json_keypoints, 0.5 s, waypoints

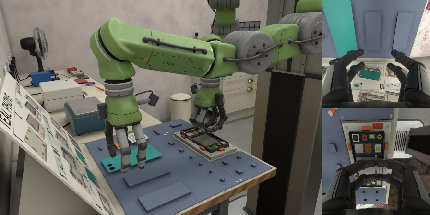R 327 10 34, 1 -1 -100, -100 -2 -1, 0, tips 19 -7 130, 18 7 130, -18 7 130, -18 -8 130. L 636 95 79, 0 0 -100, -1 100 0, 62, tips 19 42 147, 18 -36 146, -18 -37 146, -18 37 146. Base. Camera 788 562 359, -45 -84 -32, -88 48 -4
{"right": {"points": [325.4, 11.5, 153.9, 336.6, 10.5, 34.0, 316.6, 10.1, 33.8], "thumb": [18.5, -7.3, 130.3], "index": [18.4, 7.3, 130.5], "middle": [-18.4, 7.2, 130.4], "ring": [-18.4, -7.8, 130.3]}, "left": {"points": [635.5, 94.4, 199.5, 635.4, 135.5, 79.5, 636.0, 53.6, 79.4], "thumb": [18.5, 41.7, 146.8], "index": [18.4, -36.2, 146.3], "middle": [-18.4, -36.7, 146.2], "ring": [-18.4, 36.9, 146.2]}, "base": [0.0, 0.0, 0.000]}

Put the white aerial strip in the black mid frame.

{"right": {"points": [314.2, 25.5, 142.8, 324.5, 25.7, 22.8, 304.5, 25.5, 22.8], "thumb": [18.5, -1.5, 126.7], "index": [18.4, -1.8, 124.4], "middle": [-18.4, -2.3, 124.9], "ring": [-18.4, 2.2, 124.3]}, "left": {"points": [635.7, 94.4, 199.5, 635.5, 136.9, 79.5, 636.2, 52.0, 79.4], "thumb": [18.5, 40.0, 146.8], "index": [18.4, -40.4, 146.8], "middle": [-18.4, -40.7, 147.1], "ring": [-18.4, 40.0, 147.0]}, "base": [-0.1, 0.0, 0.000]}
